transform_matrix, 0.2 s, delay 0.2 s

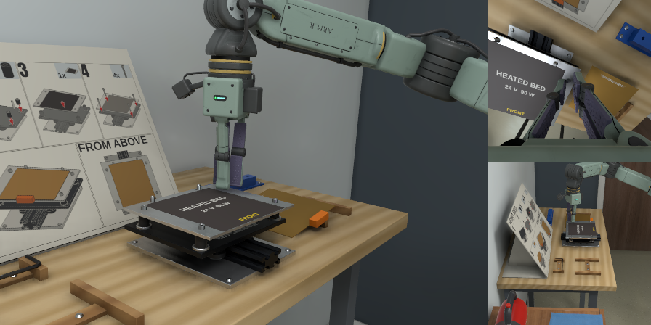R 531 485 84, 1 0 -100, 88 -48 0, 13. Base. Camera -159 628 259, 95 -24 -21, -23 -97 5
matrix: 0.478 0.878 0.006 0.531 0.878 -0.478 0.002 0.485 0.005 0.005 -1.000 0.084; gripper: 0.013
base: 0.000 0.000 0.000

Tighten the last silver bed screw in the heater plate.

matrix: -0.464 0.886 0.004 0.537 0.886 0.464 -0.003 0.486 -0.004 0.002 -1.000 0.083
